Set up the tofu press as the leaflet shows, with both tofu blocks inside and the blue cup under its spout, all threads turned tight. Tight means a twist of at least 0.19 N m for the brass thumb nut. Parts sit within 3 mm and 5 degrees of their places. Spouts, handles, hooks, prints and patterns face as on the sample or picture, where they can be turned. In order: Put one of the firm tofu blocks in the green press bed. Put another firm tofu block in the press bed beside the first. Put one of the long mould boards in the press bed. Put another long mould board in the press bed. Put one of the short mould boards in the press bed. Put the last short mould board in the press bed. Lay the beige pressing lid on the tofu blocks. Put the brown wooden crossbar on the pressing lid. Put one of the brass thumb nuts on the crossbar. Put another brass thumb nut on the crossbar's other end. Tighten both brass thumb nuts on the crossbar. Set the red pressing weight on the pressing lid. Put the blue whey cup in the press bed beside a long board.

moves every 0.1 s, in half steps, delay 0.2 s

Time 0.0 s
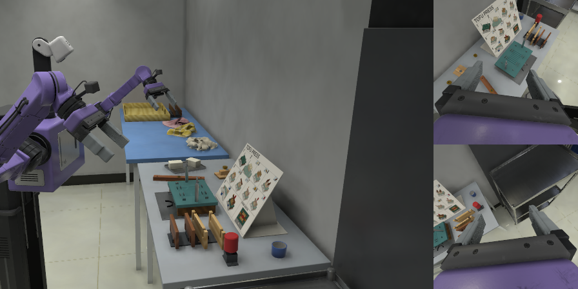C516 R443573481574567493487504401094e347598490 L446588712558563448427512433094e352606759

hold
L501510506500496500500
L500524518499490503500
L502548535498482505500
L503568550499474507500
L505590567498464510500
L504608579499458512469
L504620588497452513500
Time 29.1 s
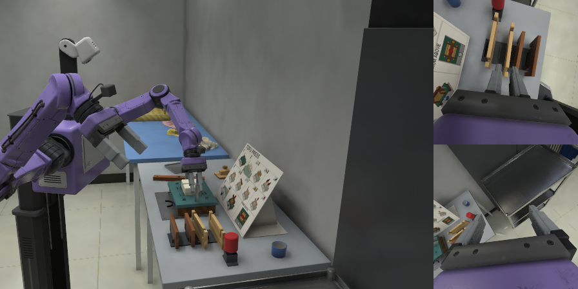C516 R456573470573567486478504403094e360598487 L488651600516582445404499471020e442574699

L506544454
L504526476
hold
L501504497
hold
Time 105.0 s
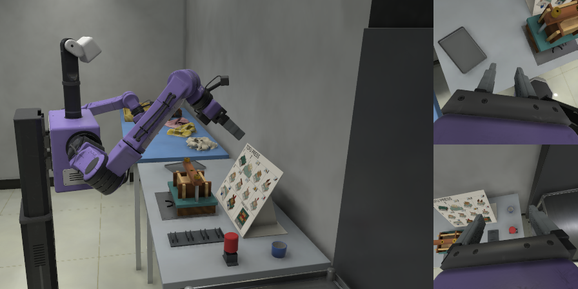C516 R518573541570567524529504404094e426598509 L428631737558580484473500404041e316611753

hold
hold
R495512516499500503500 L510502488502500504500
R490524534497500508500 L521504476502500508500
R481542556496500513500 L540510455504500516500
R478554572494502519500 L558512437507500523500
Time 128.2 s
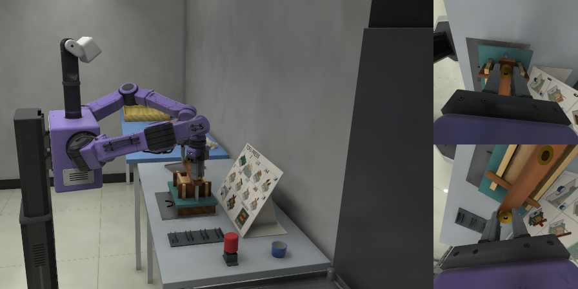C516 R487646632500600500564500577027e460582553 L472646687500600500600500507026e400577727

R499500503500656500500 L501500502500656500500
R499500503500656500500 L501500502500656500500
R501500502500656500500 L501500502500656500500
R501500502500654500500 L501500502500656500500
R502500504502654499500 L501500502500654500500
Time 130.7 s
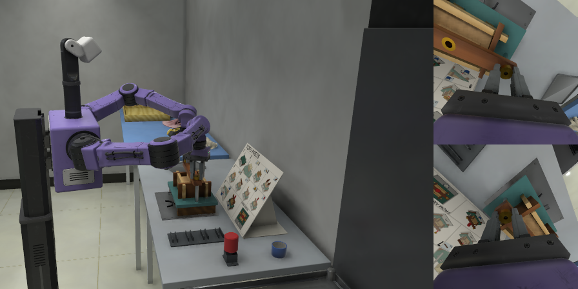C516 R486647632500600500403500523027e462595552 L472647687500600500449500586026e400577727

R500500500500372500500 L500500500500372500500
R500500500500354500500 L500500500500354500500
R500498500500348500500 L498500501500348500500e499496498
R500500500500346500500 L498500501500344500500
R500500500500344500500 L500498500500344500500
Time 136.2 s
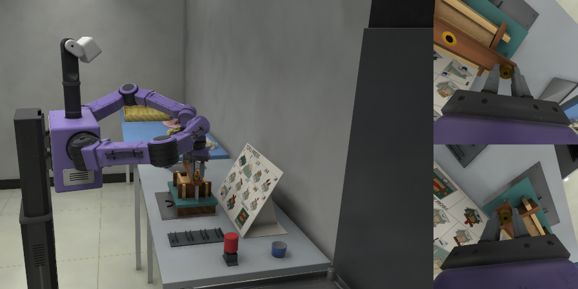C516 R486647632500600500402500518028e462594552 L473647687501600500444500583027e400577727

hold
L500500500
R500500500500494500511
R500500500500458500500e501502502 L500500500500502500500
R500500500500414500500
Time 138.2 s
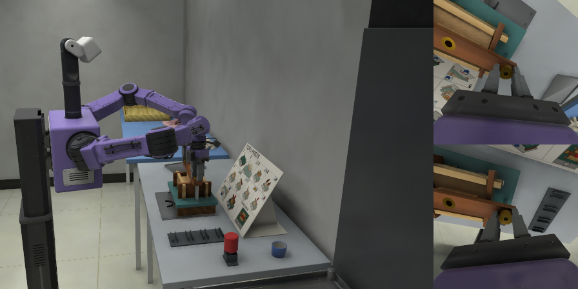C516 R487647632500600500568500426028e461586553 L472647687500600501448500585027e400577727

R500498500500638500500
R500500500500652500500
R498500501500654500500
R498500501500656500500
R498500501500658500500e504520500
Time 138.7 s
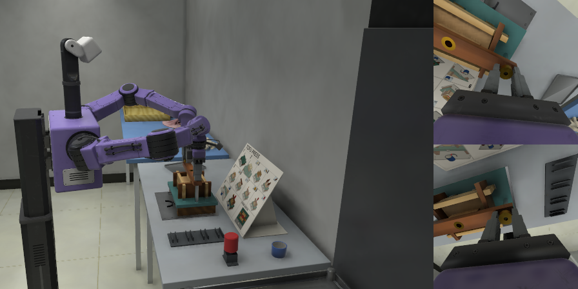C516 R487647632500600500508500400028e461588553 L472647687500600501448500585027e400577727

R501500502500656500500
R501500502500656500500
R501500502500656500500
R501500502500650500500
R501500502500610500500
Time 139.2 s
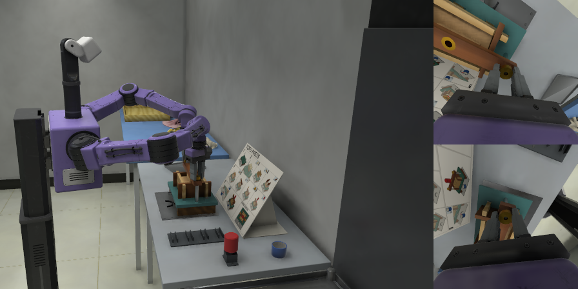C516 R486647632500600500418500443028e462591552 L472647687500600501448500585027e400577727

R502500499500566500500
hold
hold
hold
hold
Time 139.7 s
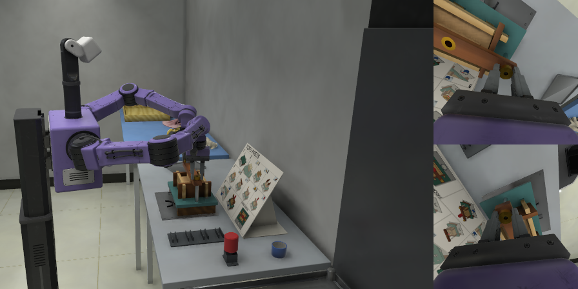C516 R486647632500600500400500496027e462593552 L472647687500600501448500585027e400577727

R500500500500504500511 L500500500500502500511
hold
hold
hold
R500498500 L498498501
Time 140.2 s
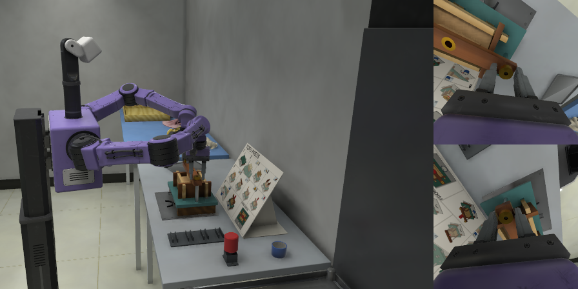C516 R487647632500600500400500498038e462593552 L472647687500600501448500586038e400577727

R500484500 L498484501
R501468497499498498500 L496470502498496501500
R504456482496494497500 L488460511496484502500
R512454461492486497500 L477460521492470502500
R520474429485476496500 L466468530490460503500
R530496404479468495500 L462476535488454504500
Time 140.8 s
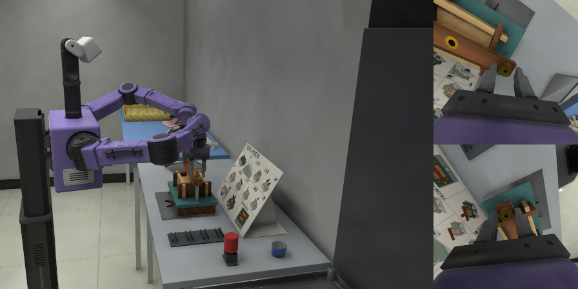C516 R487643632500600500400500498038e462591552 L472644687500600500447500585038e399575727

R536516385477462494500 L462480535488452504500
R539526377476458492528 L462482535488450504500
R539528373475456490500 L462482535490450503500
R539528373474456488500 L462484535490450503500
R540528375476456488500 L462482535489452501500
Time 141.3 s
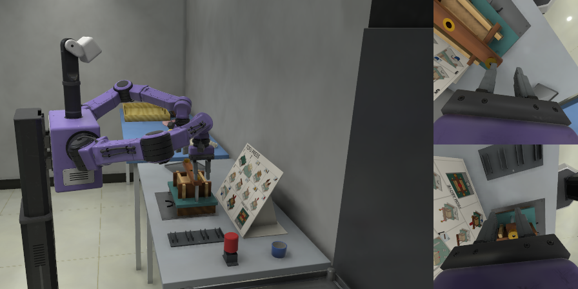C516 R492642614505599488403502477050e458588543 L465638694500600493425505565038e391574735

R543528376476458488500 L462482535487452502500
R543530376476458488500e456528430 L462482535487452502500
R543528376476458488500e452532430 L463484537487450502500
R543528376477458485500 L463484537488450499500
R543528376477456485500 L463484537488450499500
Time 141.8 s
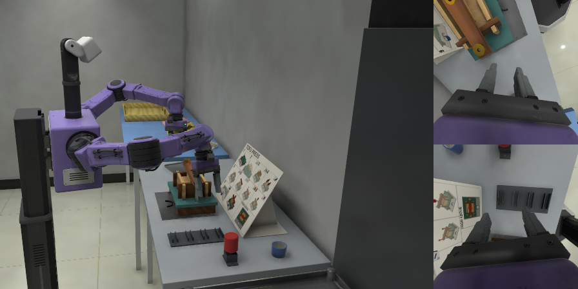C516 R501648590518595476414504450066e450589530 L458635701502599485407508537038e380575743

R542528378478456482500 L463482537488450499500
R541528381478458484500 L463482537488452499500
R540526388480460483500 L465482538488452499500
R536522397481464485500 L465482538488452499500
R529518416485470488500 L463482539489450496500
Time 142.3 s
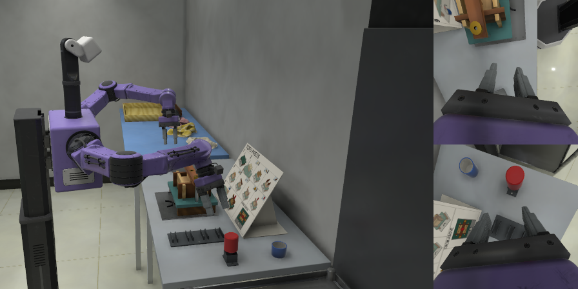C516 R509653566536589471433503426066e438597516 L450632708509597479401510503038e367577751

R523514435487476488500 L463482539489450496500
R515508459 L463484539489450496500
L464484540489452496500
L466484539489452496500
R501500497 L466482539489452496500
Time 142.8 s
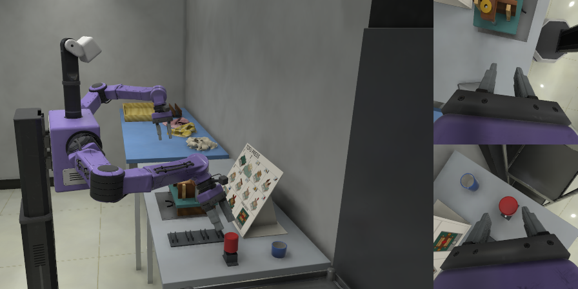C516 R515657550549582471449500414066e427605509 L443628715519595476406511469038e354581755

L466482539489450496500
L464482540490450494500
L464482540490450494500
R500500500 L464482540490452494500
L464482540490452494500
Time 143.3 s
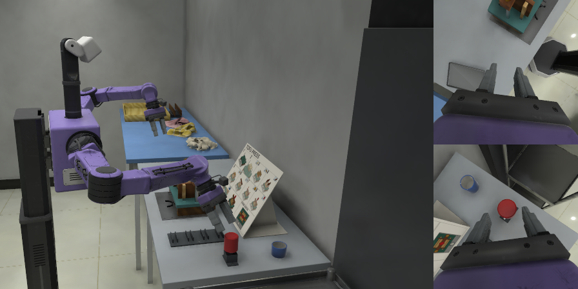C516 R515657549549582471449500414066e427606508 L437625723530593478421511439038e341588757

L465482542490450494500
L464482540490450494500
L465482542492450493500
L465484542492452493500
L463482543492452493500
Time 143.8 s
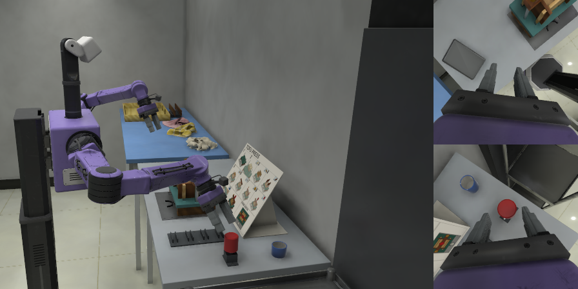C516 R516657549549582471449500414066e427606508 L430621731541590483446509416038e329596757

L463482543492450493500
L463482543494450492500
L463482543493450490500
L463484543493452490500
L466484539494456492500
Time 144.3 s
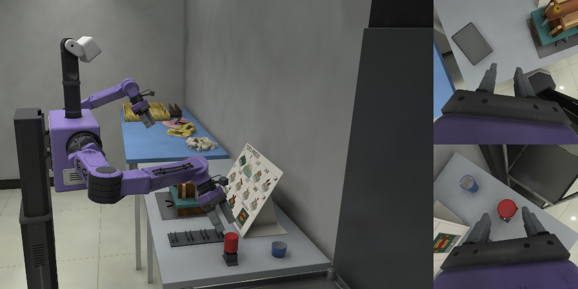C516 R515657549549582471449500414066e427606508 L423618739550587494477506403038e320605755

L471486535495460494500
L475488530496466496500
L479488526497470495500
L480490523497474495500
L481492521497476495500
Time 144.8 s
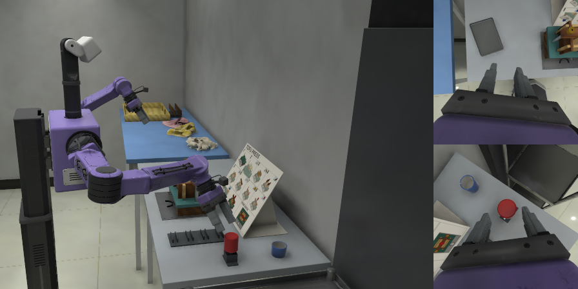C516 R515657549549582471449500414066e427606508 L416615747554584505507502400038e315612752

L486494516498482496500
hold
hold
hold
hold
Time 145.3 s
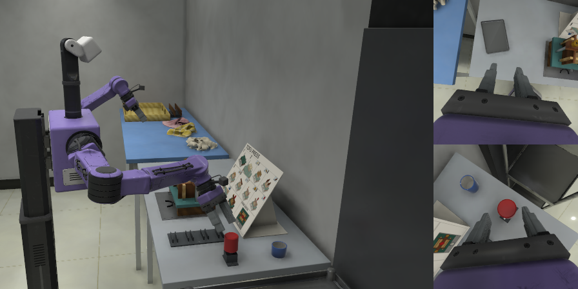C516 R515657549550582471449500414066e427606508 L413613750556582512522500402038e313615751

R506512495
R514526488
R521538483
R524544481
R524542481
R521536485
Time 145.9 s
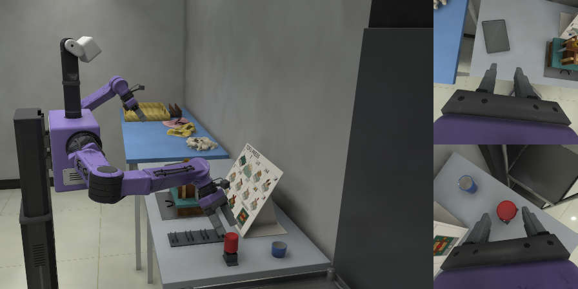C516 R517660548549582471449500414066e427606509 L413613751556582513522500402038e313615751

R513524491
hold
hold
R500500500500500500469
hold
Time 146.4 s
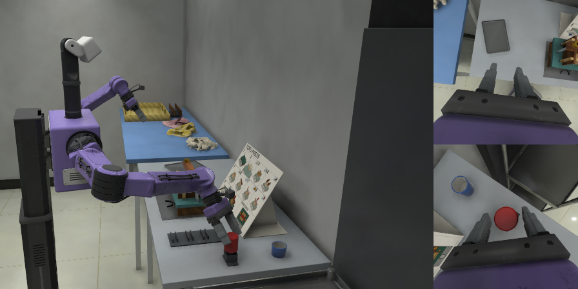C516 R521667545549582471449500414066e429605510 L413613750556582513522500402038e313615751

hold
hold
R500496500
R500482500
R501462502
R501432502
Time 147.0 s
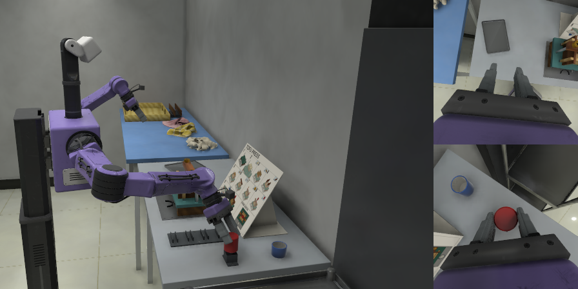C516 R521667545549582471449500414047e429605510 L413613750556582513522500402038e313615751

R498410510499496498500
R488398535501488497500
R479400564501480497500
R471406593499470498500
R464414615499464498500
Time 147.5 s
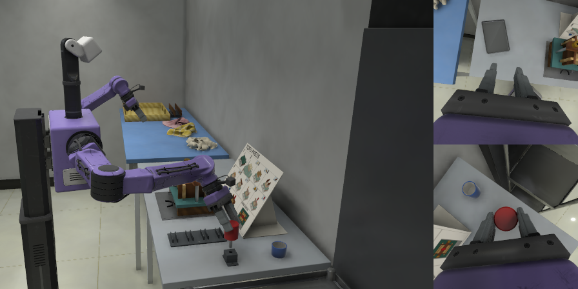C516 R520654547550582472452500412047e428605509 L413613750556582513522500402038e313615751

R458420626500460500500
R456422634500458500500
R455426637500456500500
R453430638499454498500
R452434641499454498500
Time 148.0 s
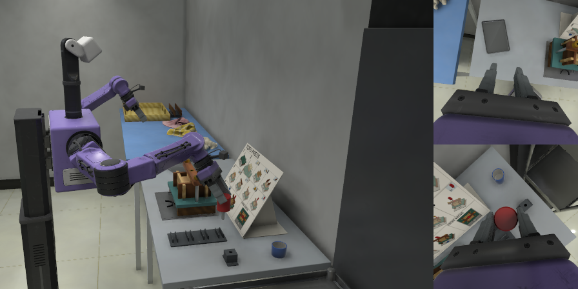C516 R513639569555582485474500403047e431601511 L413613750556582513522500402038e313615751

R450438641501454497500
R449442644502454499500
R448446647502452499500e546452551
R448452647499452498500e548450559
R447458648499452498500
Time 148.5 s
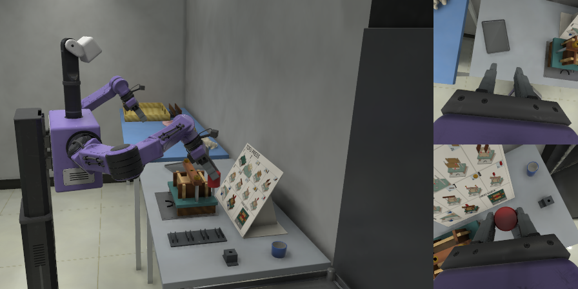C516 R504627596557582502504500400047e438592517 L413613750556582513522500402038e313615751

R448462649499452498500
R446466650502450499500
R444472651502450499500
R442478652502450499500
R444482651502450499500
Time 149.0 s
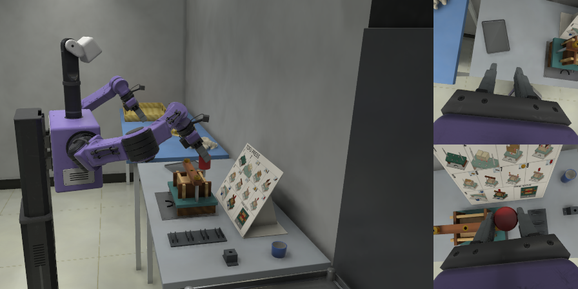C516 R495621624553582520535500406047e447582530 L413613751556582513522500402038e313615751

R443490649502452499500
R446504641502454499500
R450522624500460500500
R464534588502470499500
R478542549
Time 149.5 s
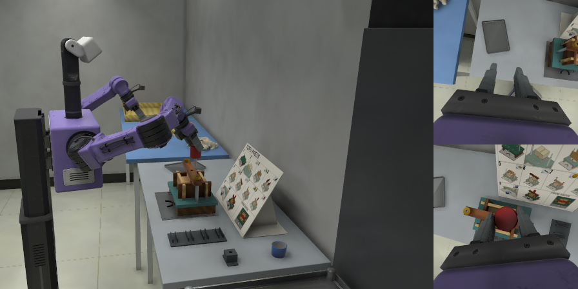C516 R484619653545582536563500422047e455576547 L413613751556582513522500402038e313615751

R490532521502492499500
R496518504
hold
hold
hold
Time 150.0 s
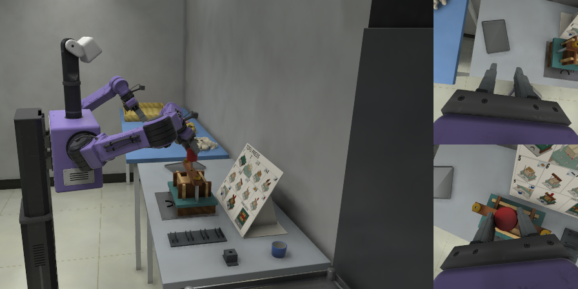C516 R481626661541582540570500429047e459578555 L413613750556582513522500402038e313615751

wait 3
R497494499
hold
hold
R496496497
R496498496
R497504495
R498510496
R496518497
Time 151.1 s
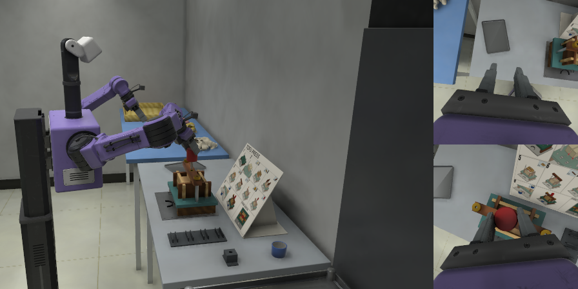C516 R481626661541582540570500429047e459578555 L413613751556582513522500402038e313615751

R497526499
R497530499
R497530499
R497522499
R497512499
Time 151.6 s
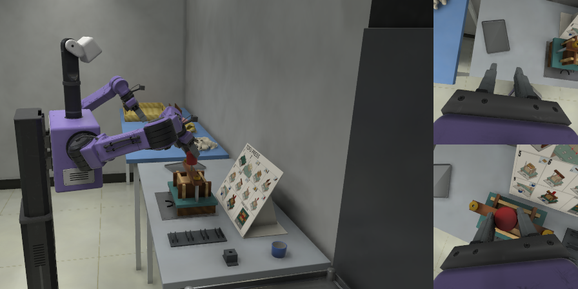C516 R481631661541582540570500429047e459580555 L413613751556582513522500402038e313615751

hold
hold
hold
R499498498500500500519
hold
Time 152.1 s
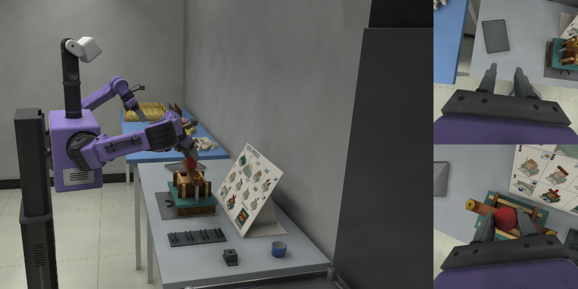C516 R481634661541582540570500429047e460581555 L413613751556582513522500402038e313615751

hold
R500504500
R500500500
R500486500
R501468497
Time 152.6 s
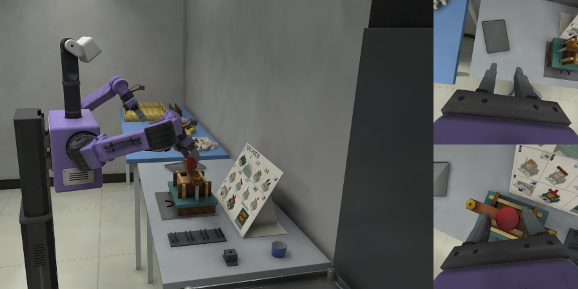C516 R481634661541582540570500429066e460581555 L413613750556582513522500402038e313615751

R506450486500502500500
R515442468500506500500
R531454437500512500500
R547474407502518499500
R561494386502524499500
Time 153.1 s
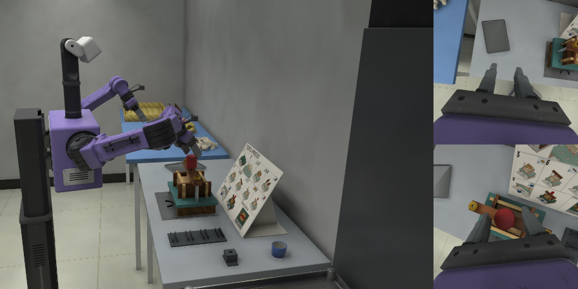C516 R481628659541582540570500428066e459579553 L413613751556582513522500402038e313615751

R569506374502526499500
R570512373499526498500
R573518374499526498504e462544416
R574520376499526498500
R577526376500526500500
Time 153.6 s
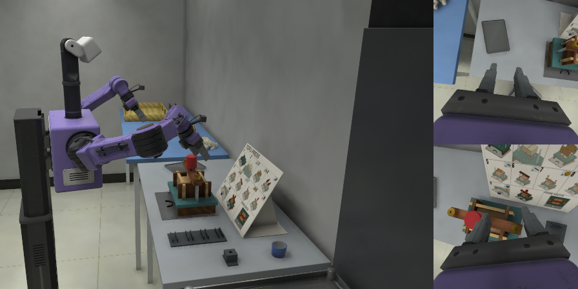C516 R493626639547581535559501419066e453582537 L413613750556582513522500402038e313615751

R579530377500526500500
R580534379500526500500
R580538384499526498500
R581542385499526498500
R582546387499526498500
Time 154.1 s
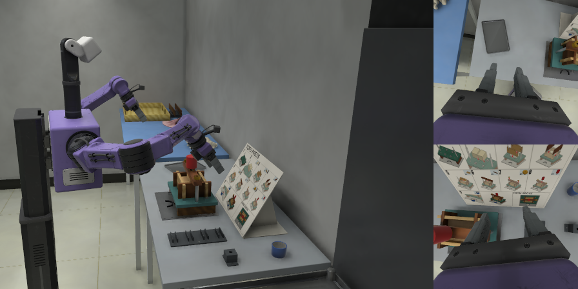C516 R508630615553581526544501410070e445590524 L413613750556582513522500402038e313615751

R585548388499524498500
R586550390499524498500
R585554392499524498500
R586556394499524498500
R585560397500524500500
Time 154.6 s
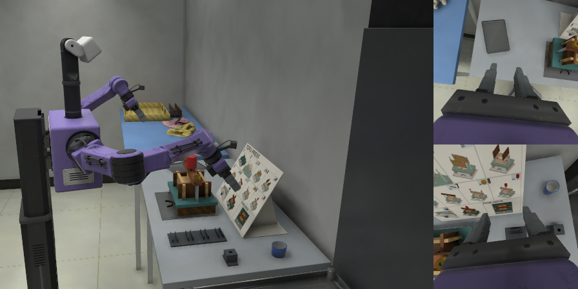C516 R524639593557581517529500404070e441596518 L413613750556582513522500402038e313615751

R587562401500524500500
R587566402499524498500
R587568407499524498500
R587570409499522498500
R579578420499520498500
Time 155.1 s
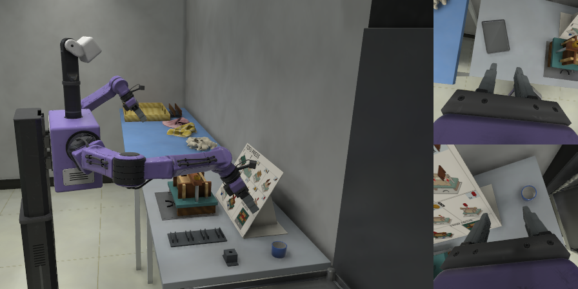C516 R541651573559581508513500401070e442598519 L413613750556582513522500402038e313615751

R567582433501516497500
R546578457501512497500
R524564477
R510540493
hold
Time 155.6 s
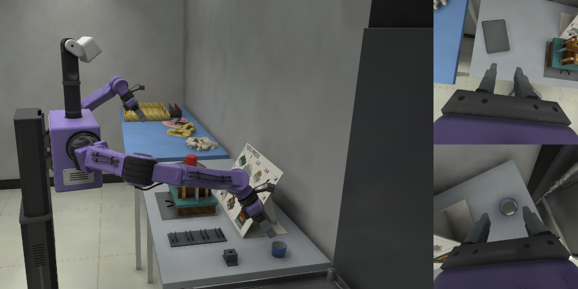C516 R556666558560580500500500400070e449600526 L413613750556582513522500402038e313615751

R501506502500500500500
R499502503
hold
hold
hold
hold
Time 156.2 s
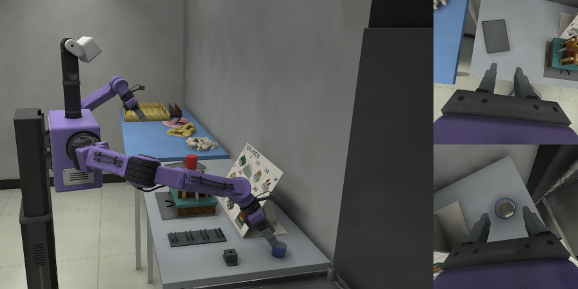C516 R557671557560580499499500400070e450602527 L413613750556582513522500402038e313615751

R509512500
R521524501
R530538501
R534542501
R531540500
R527534500
R517524498
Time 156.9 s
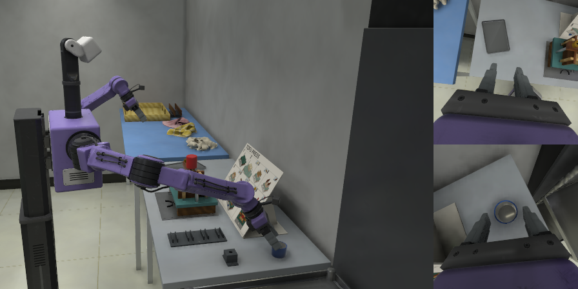C516 R561676557560580500499500400070e453604531 L413613750556582513522500402038e313615751

hold
hold
R500502500500500500479
hold
hold
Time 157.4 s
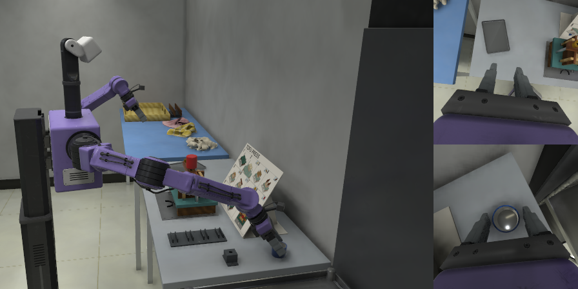C516 R564681557560580500499500400070e456606536 L413613750556582513522500402038e313615751

R500500500
R500498500
R500484500
R498462501
R490428507e482476473
R478398518
R460384531500498500500
